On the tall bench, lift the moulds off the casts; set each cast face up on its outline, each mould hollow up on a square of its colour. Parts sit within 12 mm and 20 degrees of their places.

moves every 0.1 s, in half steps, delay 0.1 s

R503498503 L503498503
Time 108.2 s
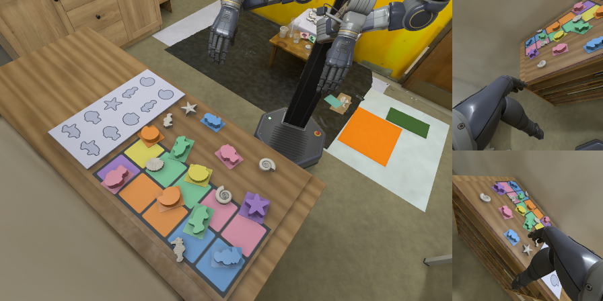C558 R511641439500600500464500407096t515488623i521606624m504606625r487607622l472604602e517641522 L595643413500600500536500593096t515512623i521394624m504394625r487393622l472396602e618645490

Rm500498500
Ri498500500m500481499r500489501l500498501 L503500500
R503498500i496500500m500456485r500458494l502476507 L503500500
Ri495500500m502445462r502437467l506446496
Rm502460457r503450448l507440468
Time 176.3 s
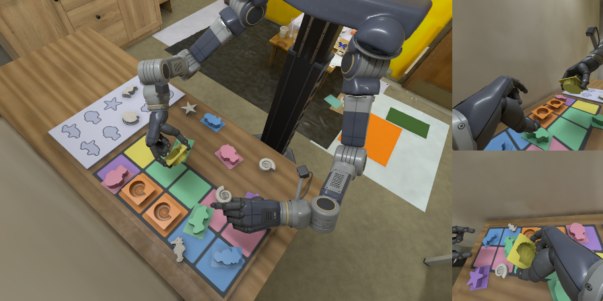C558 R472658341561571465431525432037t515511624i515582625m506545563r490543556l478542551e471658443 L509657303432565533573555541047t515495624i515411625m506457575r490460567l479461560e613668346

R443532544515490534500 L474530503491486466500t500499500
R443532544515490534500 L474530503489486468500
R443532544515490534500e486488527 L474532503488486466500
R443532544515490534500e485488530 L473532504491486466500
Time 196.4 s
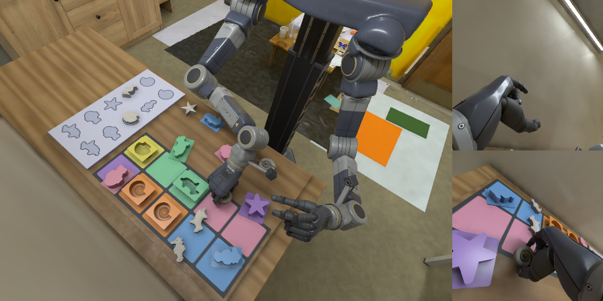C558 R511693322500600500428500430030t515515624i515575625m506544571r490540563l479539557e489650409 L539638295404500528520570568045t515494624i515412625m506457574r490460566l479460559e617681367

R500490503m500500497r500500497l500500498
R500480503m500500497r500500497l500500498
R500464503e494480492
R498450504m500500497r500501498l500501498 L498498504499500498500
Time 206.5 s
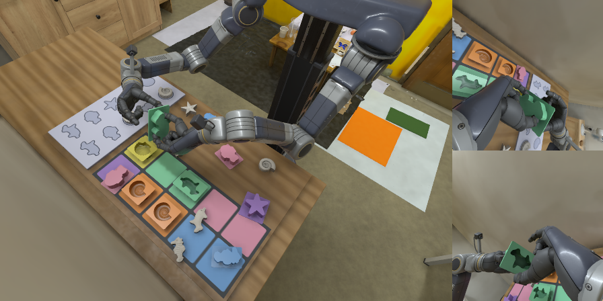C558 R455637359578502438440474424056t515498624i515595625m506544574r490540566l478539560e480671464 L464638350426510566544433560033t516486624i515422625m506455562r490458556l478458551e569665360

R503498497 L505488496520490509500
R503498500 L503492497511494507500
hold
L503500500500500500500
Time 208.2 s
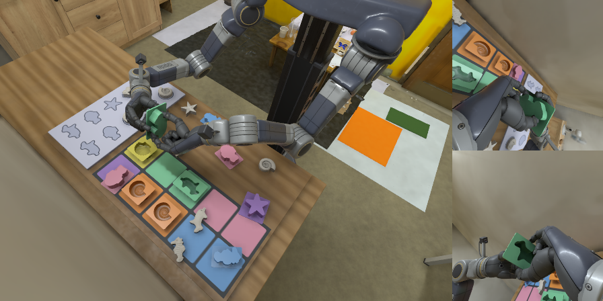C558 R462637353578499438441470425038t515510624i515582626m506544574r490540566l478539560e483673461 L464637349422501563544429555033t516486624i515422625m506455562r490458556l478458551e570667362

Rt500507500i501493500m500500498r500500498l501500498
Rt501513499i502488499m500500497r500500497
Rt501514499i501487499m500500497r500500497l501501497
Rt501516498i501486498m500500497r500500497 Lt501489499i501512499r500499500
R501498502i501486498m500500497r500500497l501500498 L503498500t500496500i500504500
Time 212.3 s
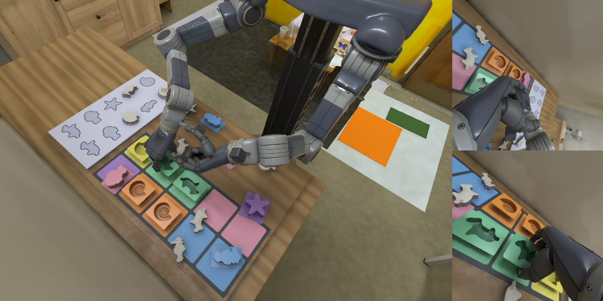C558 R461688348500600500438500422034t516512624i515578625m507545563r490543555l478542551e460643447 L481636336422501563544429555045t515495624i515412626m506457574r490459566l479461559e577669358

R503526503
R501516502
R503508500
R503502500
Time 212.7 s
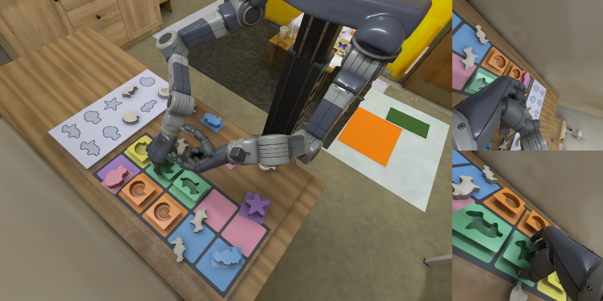C558 R461693349500600500438500422034t516512624i515578625m507545563r490543555l478542551e461645447 L481636336422501563544429555045t515495624i515412626m506457574r490459566l479461559e577669358

hold
R501498502
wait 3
R501500502t500507500i500494500
Rt500499500i500499500
Rt500499500i500501500
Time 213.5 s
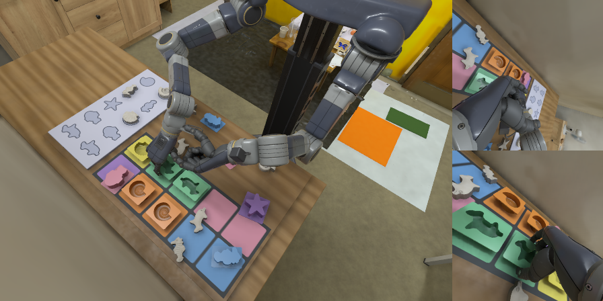C558 R461693349500600500438500422036t516511624i515579625m507545563r490543555l478542551e462646447 L481636336422501563544429555045t515495624i515412626m506457574r490459566l479461559e577669358

R503500500t500498500i500502500
Rt500498500i500503500
Rt500493500i500509500m500499503r500499502l500499501
Rt500488500i500515500m500500506r501496503l501497503
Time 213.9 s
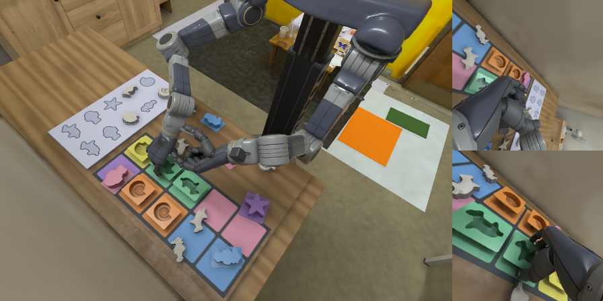C558 R461693348500600500438500422042t516507624i515584625m507544564r490543556l478542551e462646447 L481636336422501563544429555045t515495624i515412626m506457574r490459566l479461559e577669358

Rt499491500i500512500m500500506r500499505l500499504
Ri500506500m500500506r500499504l500499503
Ri500501500m500499505r500500506l500501504
Rm500499504l501499504
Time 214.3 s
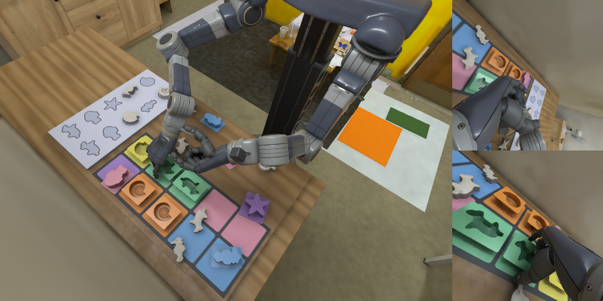C558 R461693348500600500438500422057t515498624i515596625m507544572r490540562l478540556e462646447 L481636336422501563544429555045t515495624i515412626m506457574r490459566l479461559e577669358

Rr500500504l501499504
R501498502
R500498503
hold
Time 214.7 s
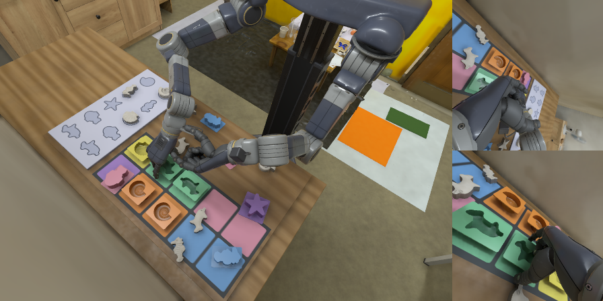C558 R461693349500600500438500422057t515498624i515596625m506543574r490540566l479539559e462646447 L481636336422501563544429555045t515495624i515412626m506457574r490459566l479461559e577669358

hold
hold
L510500500493504495500
L519504498485508491500
L526508494477510488500
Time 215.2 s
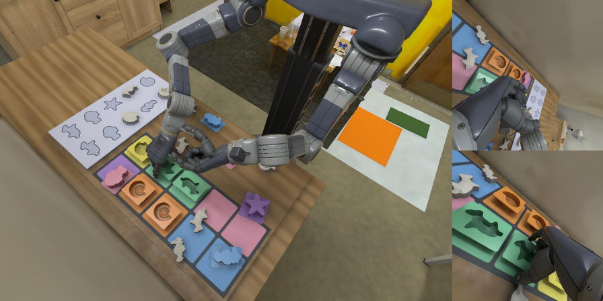C558 R461693349500600500438500422057t515498624i515596625m506543574r490540566l479539559e462646447 L482637335423505564544430557045t515495624i515412626m506457574r490459566l479461559e577668357

L535512492472512484500
R504490502 L543514493469512484500
R504480502 L548516492469512484500
R501466502e492480493 L549518491471514483500
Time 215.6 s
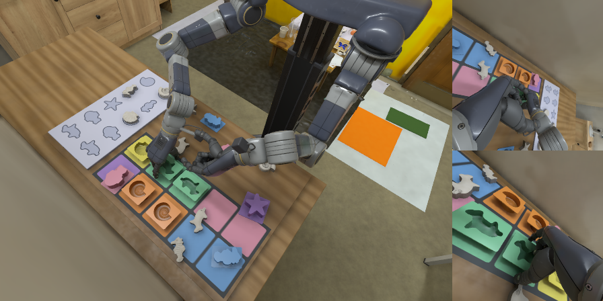C558 R461692349500600500438500422057t515498624i515596625m506543574r490540566l479539559e461645447 L490641334431527567541439567045t515495624i515412626m506457574r490459566l479461559e580667353

R503456500e489474493 L549518491471514483500
R506454495501492502500 L548518492471514483500
R513460487501480504500t500504500i500495500 L549518494471514483500
R518470478499470506500t500512500i500487500 L549520494471514483500
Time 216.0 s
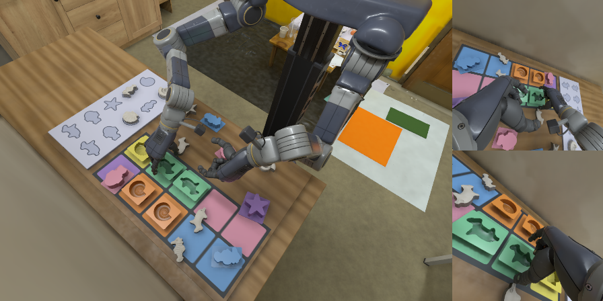C558 R462683348499600501441500419056t515498624i515595625m506543574r490540566l479539559e459640446 L501646332443550565541449576045t515495624i515412626m506457574r490459566l479461559e584666349

R524480473499466506500t500512500i500487500 L549520494469514484500
R528490467498464507500t500511500i500487500 L548518492469512484500
R533500461498464507500t500510500i500495500 L546518493471512483500
R533502458501464507500t500503500i500495500e505488468 L547520495471514483500
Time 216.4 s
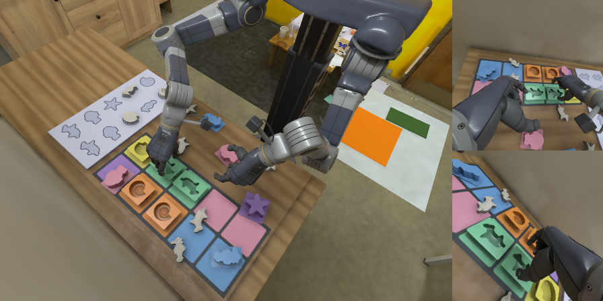C558 R467680341494600499464497407035t515511624i515579625m506543574r490540566l479539559e460638441 L511651329456570556543462582045t515495624i515412626m506457574r490459566l479461559e589666348

R533502458501462507500t500502500e505484468 L549522494471514483500
R533502461498462507500t500502500 L547522495471512483500
R533502461498464507500i500497500 L549520497471512483500
R533500461498464507500i500499500 L547520498469514484500
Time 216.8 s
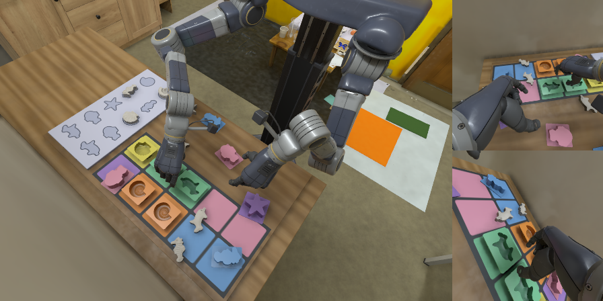C558 R474681331489599497492496400029t515516624i515576625m506543574r490540566l479539559e461635434 L522657327471586542547475585045t515495624i515412626m506457574r490459566l479461559e595668347

R534500460498464507500t500504500i500496500 L547520495471514483500
R533502461499464506500t500501500i500501500 L547522495471512483500e537510504
R533502461499462506500 L546522496471512483500
R531502459498462507500 L542520497471514483500
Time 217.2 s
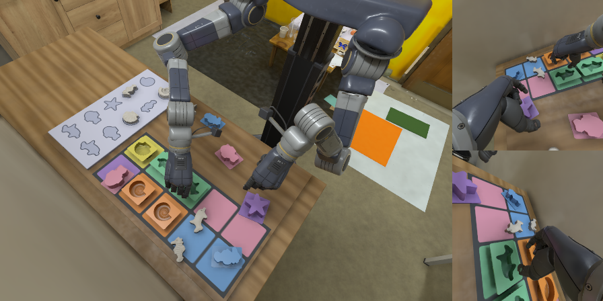C558 R480681322486599493519496402026t515518624i515574625m507543574r490540566l479539559e465635426 L533662325486596523553488584045t515495624i515412626m506457574r490459566l479461559e602671349

R533502461499462508500 L536516499471514483500
R533502461499464508500 L527512501475510485500
R531500462498464507500 L518508501481508489500
R529502466498462507500 L508504501491506495500
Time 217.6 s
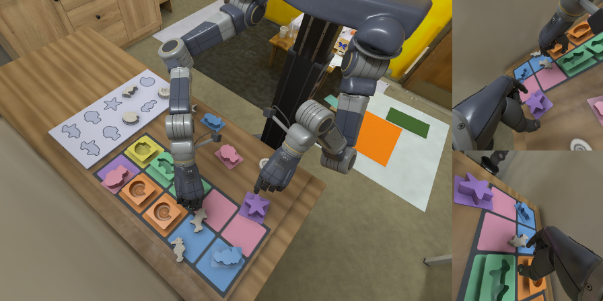C558 R487682313483598488546497411027t515518624i515576625m507543574r490540566l479539559e472634416 L541666324499600503560498580045t515495624i515412626m506457574r490459566l479461559e607673352

R526502471498464507500 L504502502496502498500
R518500478499470506500
R513500487499476506500e524490473 L500498503
R506498495500486503500e513488484
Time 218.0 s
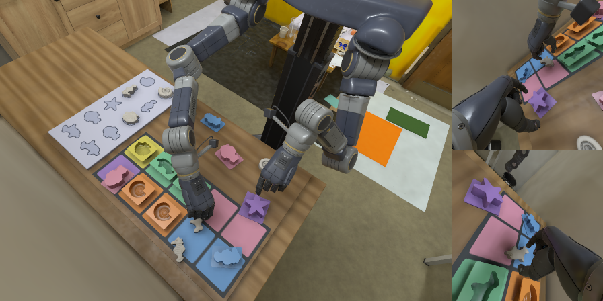C558 R492682306483597484566499425027t515518624i515576625m507543574r490540566l479539559e478633409 L541666324501600500561500579045t515495624i515412626m506457574r490459566l479461559e608673352

hold
hold
hold
hold
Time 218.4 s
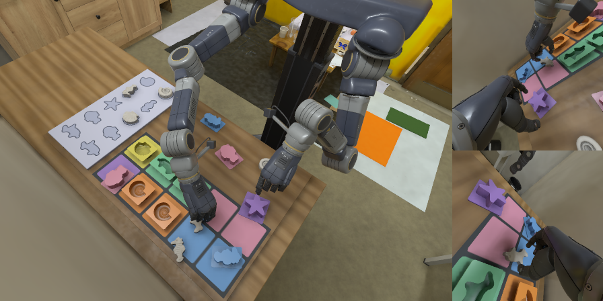C558 R492682305482597483569500428027t515518624i515576625m507543574r490540566l479539559e478632408 L541666324501600500561500579045t515495624i515412626m506457574r490459566l479461559e607673352

hold
R498500504 L498500504
hold
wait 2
R503510503
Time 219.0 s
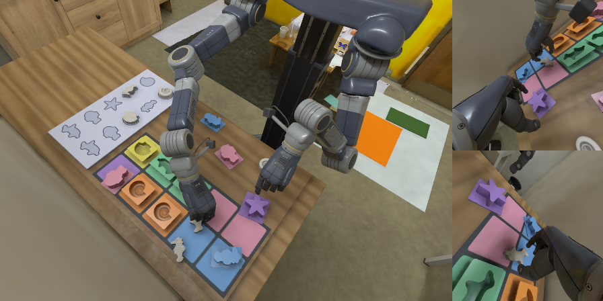C558 R492683306482597483569500428027t515518624i515576625m507543574r490540566l479539559e478632408 L541666324501600500561500579045t515495624i515412626m506457574r490459566l479461559e607673352

R504522505498498501500
R504534505
R501536502
R501532502
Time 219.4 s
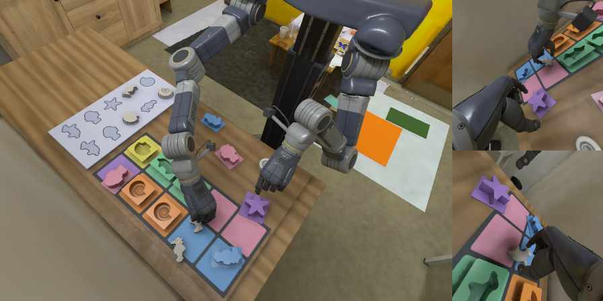C558 R492688306482597483570500428027t515518624i515576625m507543574r490540566l479539559e480636408 L541666324501600500561500579045t515495624i515412626m506457574r490459566l479461559e607673352

R500522503t500504500i500496500
R501510504t500512500i500488500
R503504503t500512500
Rt500511500i500489500
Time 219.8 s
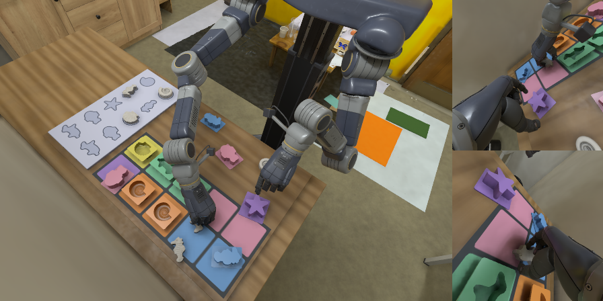C558 R492693306482597483570500428016t515525625i515569626m507543574r490540566l479539559e481637408 L541666324501600500561499579045t515495624i515412626m506457574r490459566l479461559e607673352

Rt501503499i501496499
Rt501505498i501494498m500500497r500500497l501500498
R500500503
Rt500510498i501491498m500500497r500500497l501500497
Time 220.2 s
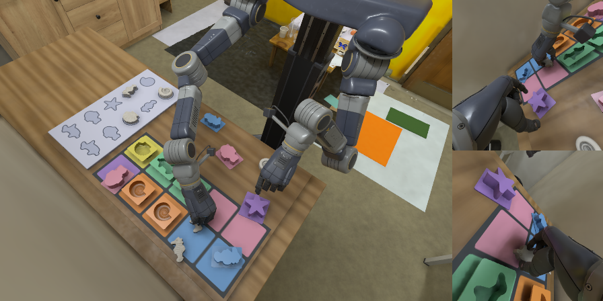C558 R492693306482597483570500428013t515527624i515566625m507543572r490540564l479539558e481637408 L541666324501600500561500579045t515495624i515412626m506457574r490459566l479461559e607673352

Rm500500497r500500497
R500496503m500500497l500500497
R500490503t500508498m500500497r500500497
R500480503
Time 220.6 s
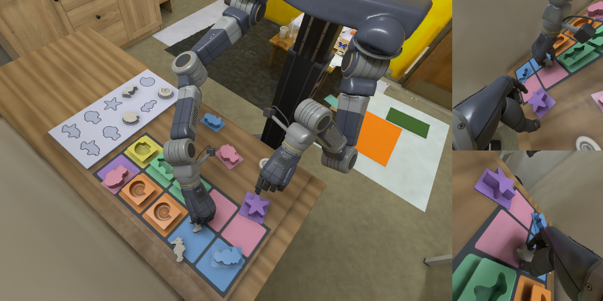C558 R492693306482597483570500428012t515528624i515566626m507543568r490540561l479539555e481637408 L541666324501600500561500579045t515495624i515412626m506457574r490459566l479461559e607673352

R503464503i501490498m500500497r500501498l500501498
R501450504500502500500
R490448510500510500500
R477454516500520500500m500501499r500501499l500501499e471476518
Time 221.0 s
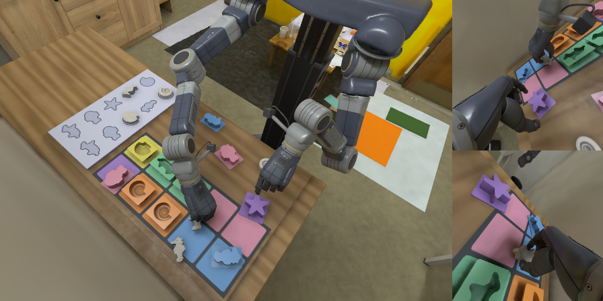C558 R492685306482597483569500427012t515527624i515565626m507543565r490541559l479540553e478634409 L541666324501600500561499579045t515495624i515412626m506457574r490459566l479461559e607673352

R463466525500528500500e464480529
R450476533500534500500e462486536
R439486539500536500500e463492543
R432492543500538500500e465496546
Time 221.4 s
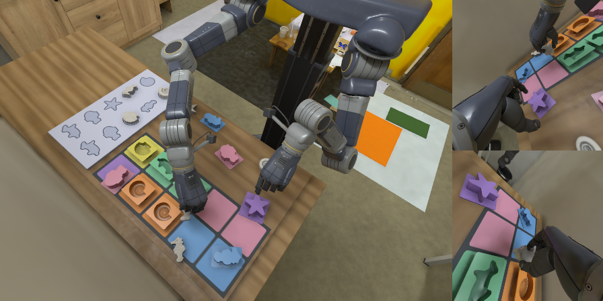C558 R483678312478597487551500414012t515527624i515565626m507544565r490542558l478541552e469630418 L541666324501600500561499579045t515495624i515412626m506457574r490459566l479461559e607673352

R428496545500538500500e468496546
R428496545500536500500e473496543
R428496545500536500500e476496540
R428496545500538500500e479496538
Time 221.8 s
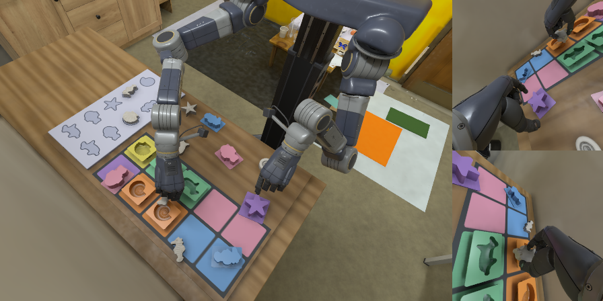C558 R467678321476597493525500403012t515527624i515565626m507544564r490542558l478541552e462629428 L541666324501600500561500579045t515495624i515412626m506457574r490459566l479461559e607673352

R428496545500538500500e482494535
R428496545500538500500e485496530
R428496545500536500500e487496529
R428496545500536500500e488492523
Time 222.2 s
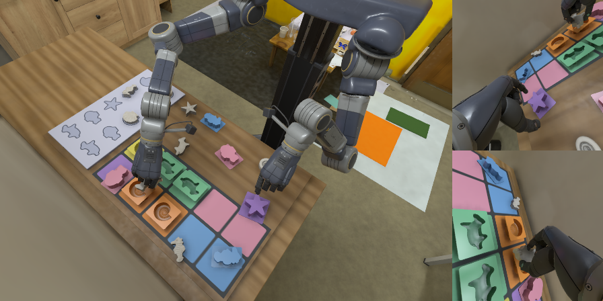C558 R451677331475597500497500400012t515527624i515565626m507544564r490542558l478541552e459629436 L541666324501600500561500579045t515495624i515412626m506457574r490459566l479461559e607673352

R427494544501538502500
R427494544501538502500
R427496544500536500500
R428496545500536500500
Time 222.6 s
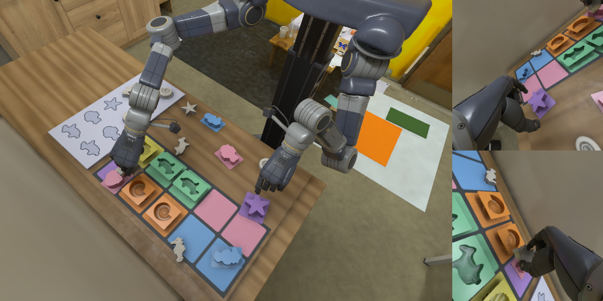C558 R434676340476597508469500405012t515527624i515565626m507544564r490542558l478541552e457628441 L541666324501600500561499579045t515495624i515412626m506457574r490459566l479461559e607673352

R428496545500538500500e495488509
R428496545501538502500
R428496545501536502500
R429494542500536500500
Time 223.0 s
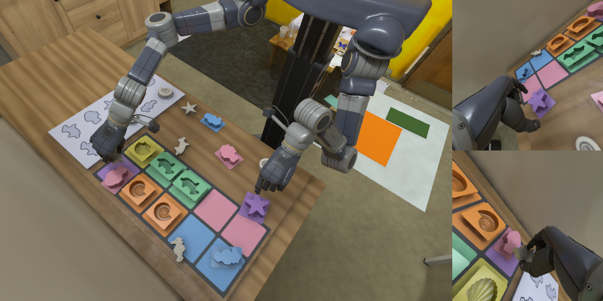C558 R418676350480597514444500417012t515527624i515565626m507544564r490542558l478541552e456626443 L541666324501600500561500579045t515495624i515412626m506457574r490459566l479461559e607673352

R429494542500538500500
R429496542501538502500
R436504539501536502500e505490483
R445512534498534501500e504494476
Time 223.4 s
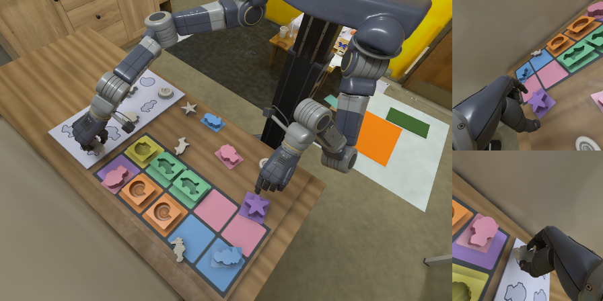C558 R402676360485597520423501437012t515527624i515565626m507544564r490542558l478541552e456624441 L541666324501600500561500579045t515495624i515412626m506457574r490459566l479461559e607674352

R460522527498530501500e507504474
R474532519501524502500e513510474
R488538510501514502500
R498540504
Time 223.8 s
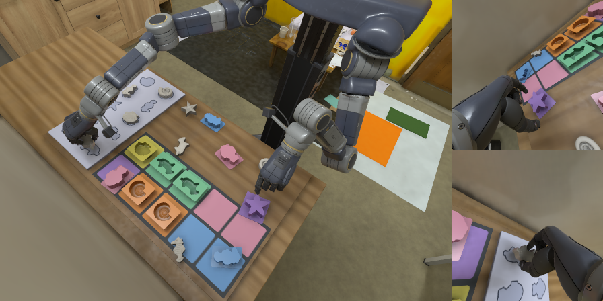C558 R394682365489597522411500454012t515527624i515565626m507544564r490542558l478541552e458626437 L541666324501600500561500579045t515495624i515412626m506457574r490459566l479461559e607673352

R503532503
R504524502
R503514500
R503508500
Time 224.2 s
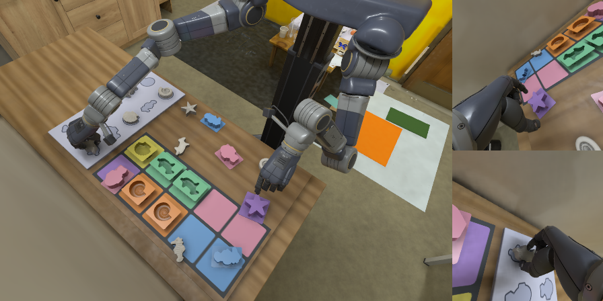C558 R394689365489597523411500455012t515527624i515565626m507544564r490542558l478541552e459629436 L541666324501600500561500579045t515495624i515412626m506457574r490459566l479461559e607673352

R503502500
hold
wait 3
R504498502
R506496501
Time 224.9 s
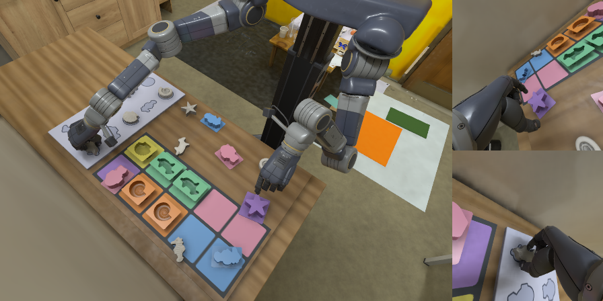C558 R394690365489597522411500454012t515528624i515565626m507544564r490542558l478541552e459629436 L541666324501600500561500579045t515495624i515412626m506457574r490459566l479461559e607673352

hold
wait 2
R501496502
R501492502
R503492500500494500500
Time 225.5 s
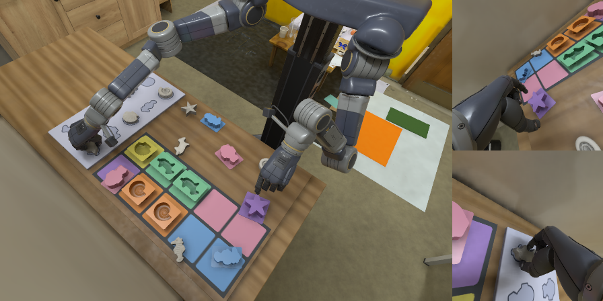C558 R394689365489597522411500455012t515528624i515565626m507544564r490542558l478541552e459629436 L541666324501600500561500579045t515495624i515412626m506457574r490459566l479461559e607673352

R504496502500486500500
R503498503500482500500
R500498503500478500500
R500498503498480501500
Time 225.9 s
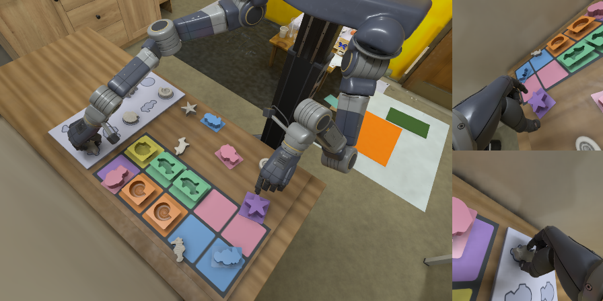C558 R394689365486597521416500445012t515528624i515565626m507544564r490542558l478541552e458630440 L541666324501600500561500579045t515495624i515412626m506457574r490459566l479461559e607673352

R501500502498484501500
R501500502
R503502500
R503502500
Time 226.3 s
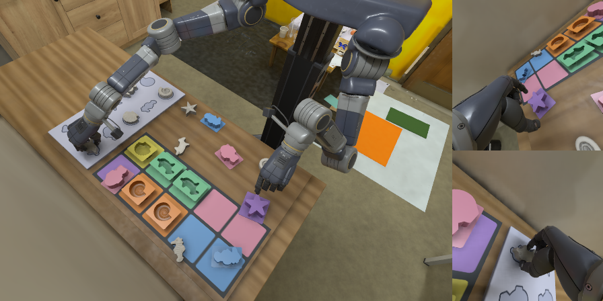C558 R394689365484597519422500438012t515528624i515565626m507544564r490542558l478541552e457631442 L541666324501600500561500579045t515495624i515412626m506457574r490459566l479461559e607673352

hold
hold
R503500503t501506499i501494498
Rt500502500i500498500
Rt500499500i500501500
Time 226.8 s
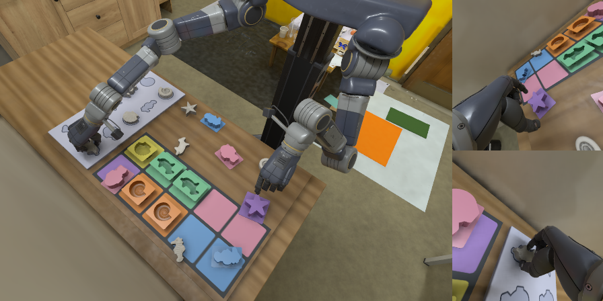C558 R394690365484597519422499438012t515527624i515565625m507544565r490542558l478541552e457631442 L541666324501600500561500579045t515495624i515412626m506457574r490459566l479461559e607673352

Rt500498500i500502500
Rt500497500i500503500
Rt500496500i500504500
Rt500492500i500509500m500499504r500500502l500499503
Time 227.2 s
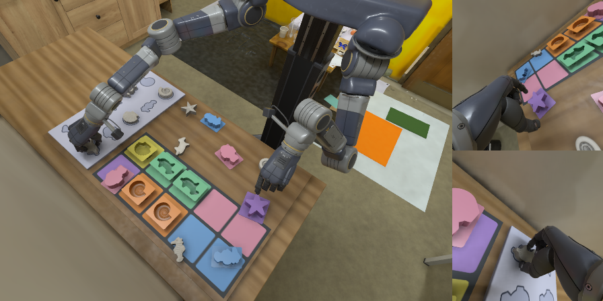C558 R394690365484597519422499438017t515525625i515568626m507544565r490542558l478541552e457631442 L541666324501600500561500579045t515495624i515412626m506457574r490459566l479461559e607673352

Rm500500506
Rm499499507r500499506
Rm499500505l500500502
R503490500m500500503r500499505
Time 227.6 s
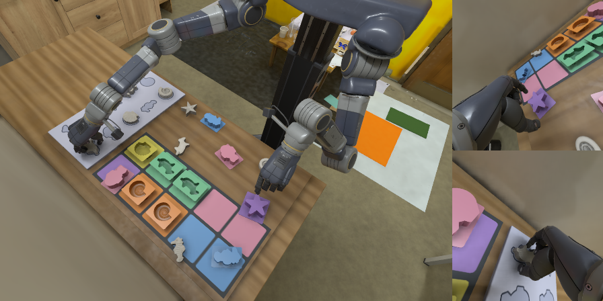C558 R394690365484597519422499438027t514518625i515576626m506543571r490541562l478540555e457631442 L541666324501600500561500579045t515495624i515412626m506457574r490459566l479461559e607673352

R503480500m500500502l500500502
R501466502e495480497
R503454500m500500501l500500502e494474499
R511452494497496497500e494476499
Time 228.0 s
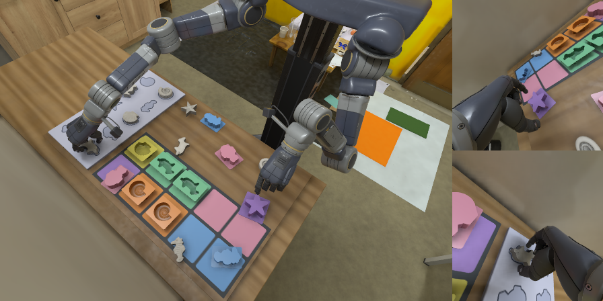C558 R394685364484597519422499438028t514517625i515577626m506543574r491540566l478540557e456628443 L541666324501600500561499579045t515495624i515412626m506457574r490459566l479461559e607673352

R520460484495490494500t500497500i500503500l501499502
R533474471494488492500t500488500i500512500
R544484459492486491500t501480500i500519500
R554496449492484491500t501481500i500519500
